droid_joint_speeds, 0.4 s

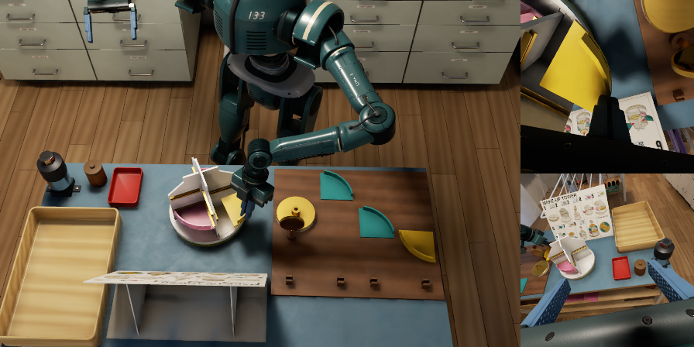R joints 79 105 -51 140 -67 49 3, 358 -261 406, 66 51 -56, 60 -80 -2, 110. L joints 83 60 -97 110 -114 67 -128, 490 267 131, 34 -1 -94, 8 100 2, 3. Torso joints 486. Base. Camera 1139 787 1527, -46 -33 -82, -56 83 -2

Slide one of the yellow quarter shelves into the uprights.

[0.00, 0.00, 0.00, 0.00, 0.00, 0.00, 0.00, 0.00, 0.00, -0.03, 0.00, -0.03, 0.00, 0.00, 0.00, 1.00, 0.000, 0.000, 0.000, 0.000]
